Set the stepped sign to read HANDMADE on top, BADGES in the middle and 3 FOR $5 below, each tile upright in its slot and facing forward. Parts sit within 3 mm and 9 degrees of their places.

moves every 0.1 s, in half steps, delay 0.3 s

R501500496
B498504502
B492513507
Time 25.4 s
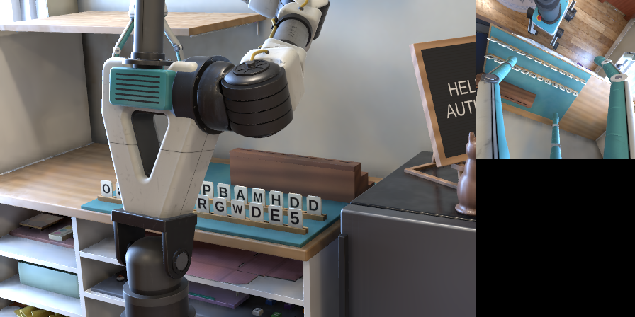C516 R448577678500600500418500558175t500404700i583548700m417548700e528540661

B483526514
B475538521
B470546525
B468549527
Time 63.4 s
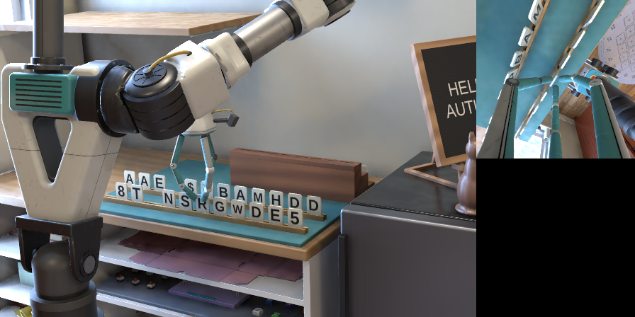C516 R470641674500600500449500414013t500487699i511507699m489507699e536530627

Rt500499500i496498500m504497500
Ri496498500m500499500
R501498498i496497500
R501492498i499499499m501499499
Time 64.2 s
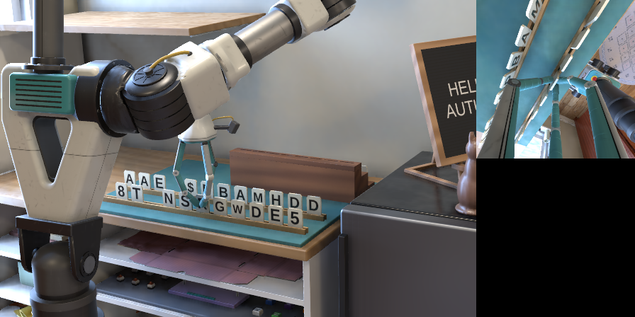C516 R470644675500600500449500414004t500488699i505503700m493504700e536531628

R528388523500462500500
R545386540500436500500
R565404560500406500500
R582432574500384500500
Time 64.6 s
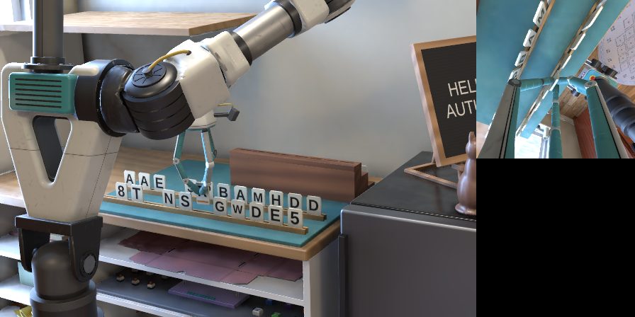C516 R470635675500600500451500413000t500491698i504502698m496503699e536527624

R592462583500368500500e515544513
R597484589500358500500e510544522
R600494592501354498500
R600500592501352498500
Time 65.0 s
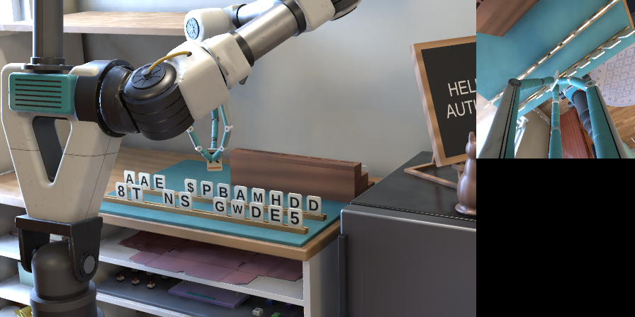C516 R479619684500600500494500400000t500491698i504503698m496503699e539527618

R600500592501354498500
R597502589503356500500e489546551
R596500588503358500500e483540551
R596502588503360500500e476538556
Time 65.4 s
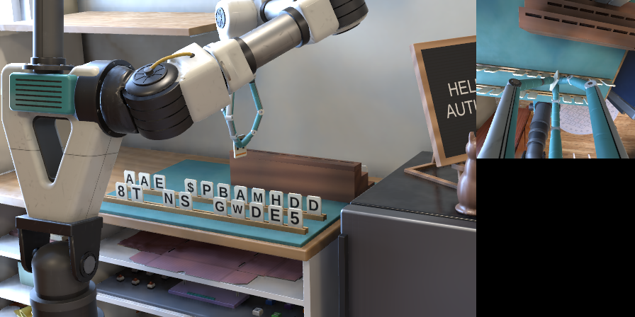C516 R495617699500600499567500426000t500491698i504503698m496503699e541534621

R596508588501360498500e469542565
R594516587501362498500e462548573
R587536580501370498500e458554575
R580560570503382500500e458560575
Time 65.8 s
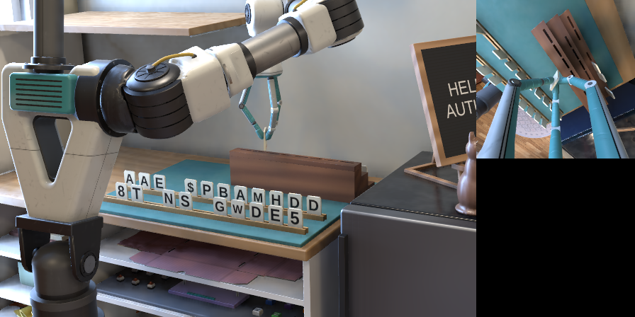C516 R511617715499600499600501496000t500491698i504503698m496503699e539540628

R562578554503408500500e462564564
R544588537501434498500
R525576521501460498500
R512556507
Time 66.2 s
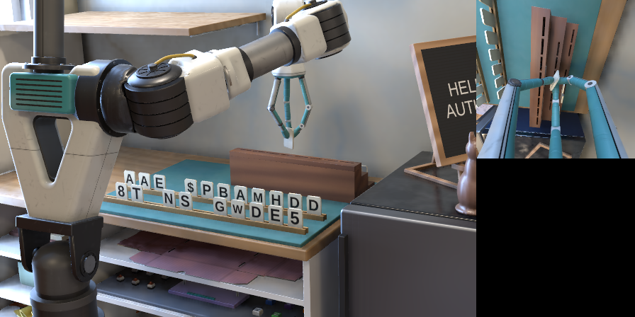C516 R525621729499600499577501564000t500491698i504503698m496503699e534547638

R506534500
R503518497
hold
R500502497501500498500
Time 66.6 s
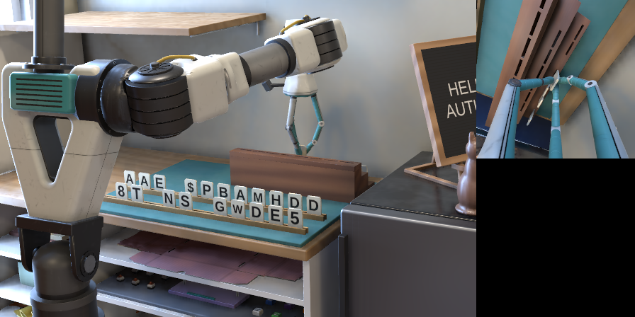C516 R531634734499600499555501584000t500491698i504503698m496503699e531555643

hold
hold
hold
R501500493501500498500
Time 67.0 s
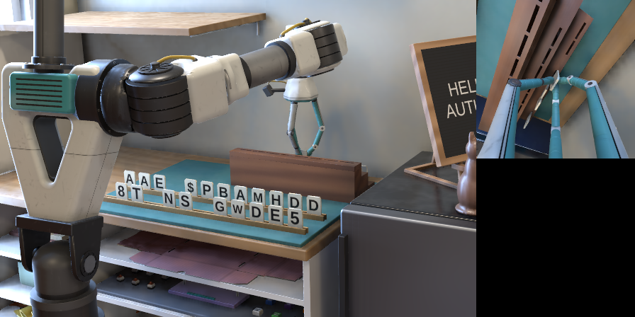C516 R531636734500600499554501584000t500491698i504503698m496503699e532556643

R503502490501500496500
R503506490501502496500
R502510491
R501514493
R500516494
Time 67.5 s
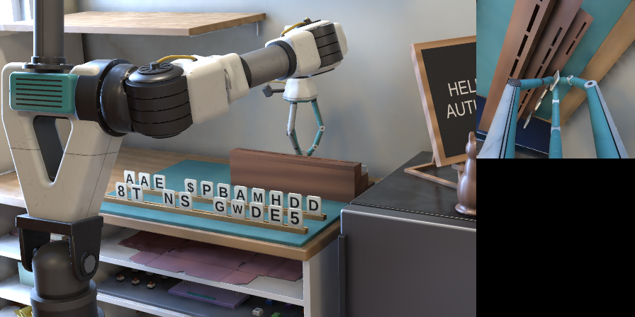C516 R531636734501600500554499584000t500491698i504503698m496503699e532556642

R501514496
R501514496
R501514496
R501514496t500513496i483490492m518490492
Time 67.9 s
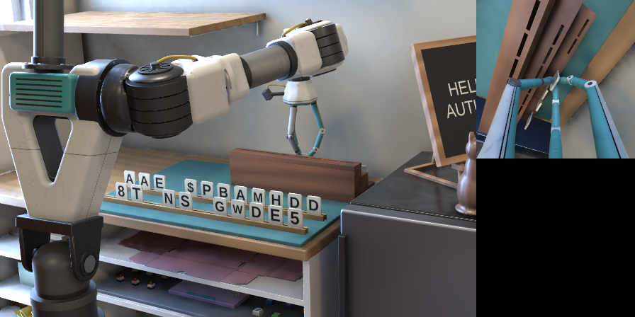C516 R532638733502600500555499584000t500491698i504503698m496503699e533556642

R501512496t500506498i492495497m508495497
Rt500499500i501500500m499500500
hold
Rt500499500i501501500m499501500
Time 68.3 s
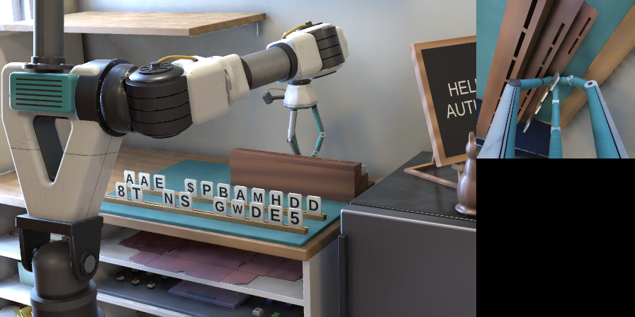C516 R532641733502600500555499584000t500491698i504503698m496503699e533557642

Rt500499500i502501500m498501500
Rt500498500i502501500m498501500
Rt500497500
Rt500498500i503502500m497501500
Ri504502500m496502500
